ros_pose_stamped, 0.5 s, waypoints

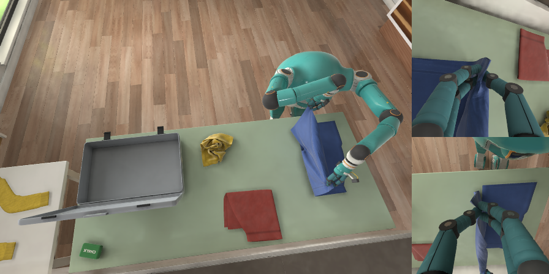R 294 -85 271, -4 0 -100, -15 99 1, 0, tips 0 -6 146, 12 3 147, -12 5 148. L 707 -25 174, 44 -21 -87, 15 -94 30, 0, tips 0 7 146, 12 -6 147, -12 -4 147. Base. Camera 953 -679 1269, -42 -1 -91, -3 100 0
right_pose: {position: {x: 0.2943, y: -0.0845, z: 0.2711}, orientation: {x: 0.078, y: -0.997, z: -0.003, w: 0.022}}
right_gripper: {position: 0.0000}
right_thumb: {thumb_x: 0.0000, thumb_y: -0.0061, thumb_z: 0.1461}
right_index: {index_x: 0.0115, index_y: 0.0034, index_z: 0.1470}
right_middle: {middle_x: -0.0115, middle_y: 0.0050, middle_z: 0.1476}
left_pose: {position: {x: 0.7067, y: -0.0252, z: 0.1741}, orientation: {x: 0.962, y: 0.106, z: 0.215, w: 0.131}}
left_gripper: {position: 0.0000}
left_thumb: {thumb_x: 0.0000, thumb_y: 0.0075, thumb_z: 0.1456}
left_index: {index_x: 0.0115, index_y: -0.0057, index_z: 0.1469}
left_middle: {middle_x: -0.0115, middle_y: -0.0036, middle_z: 0.1469}
base: {forward: 0.0000, left: 0.0000, turn_left: 0.000}

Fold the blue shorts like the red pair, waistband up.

right_pose: {position: {x: 0.2886, y: -0.0409, z: 0.2617}, orientation: {x: 0.078, y: -0.997, z: -0.003, w: 0.019}}
right_thumb: {thumb_x: 0.0000, thumb_y: 0.0234, thumb_z: 0.1268}
right_index: {index_x: 0.0115, index_y: -0.0201, index_z: 0.1336}
right_middle: {middle_x: -0.0115, middle_y: -0.0196, middle_z: 0.1339}
left_pose: {position: {x: 0.7030, y: 0.0000, z: 0.1680}, orientation: {x: 0.961, y: 0.108, z: 0.218, w: 0.129}}
left_thumb: {thumb_x: 0.0000, thumb_y: -0.0218, thumb_z: 0.1271}
left_index: {index_x: 0.0115, index_y: 0.0171, index_z: 0.1340}
left_middle: {middle_x: -0.0115, middle_y: 0.0194, middle_z: 0.1333}
base: {forward: 0.0000, left: -0.0002, turn_left: 0.000}
